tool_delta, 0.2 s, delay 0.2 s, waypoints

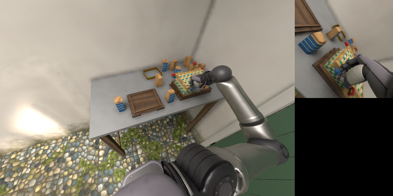R 272 417 415, 16 98 7, -31 -2 95, 5, tips 13 29 104, 20 47 106, 5 47 105, -9 35 47. Base. Head -26 51. Camera 1336, 0 78 63, 100 0 0

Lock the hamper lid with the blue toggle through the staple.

R473500504501501501495t502514495i498492497m500493497r500500500 B500500500
